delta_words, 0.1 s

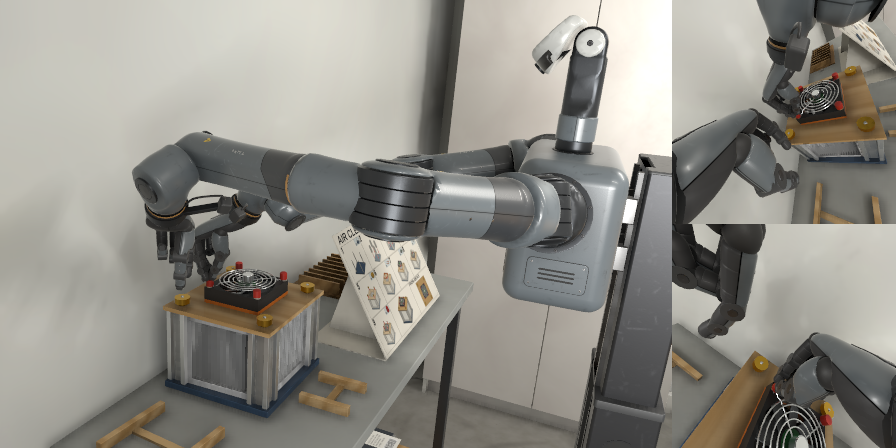R -215 462 1144, -2 100 0, -91 -1 41, 0, tips 17 43 122, 24 53 125, 6 47 122, -13 41 61. L -239 412 1009, 0 100 0, 17 0 -99, 19, tips 17 -21 124, 26 -71 126, 6 -44 75, -13 -41 66. Base. Camera 697, 2 29 96, 100 -6 0

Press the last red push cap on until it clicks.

R left 2 down 12 away 1 tipright 1t501505499i499495498m500499501r500500501 L left 5 down 3 away 1 tipaway 0 open 1t501500500i500500500m500500499r500500500 B500500500
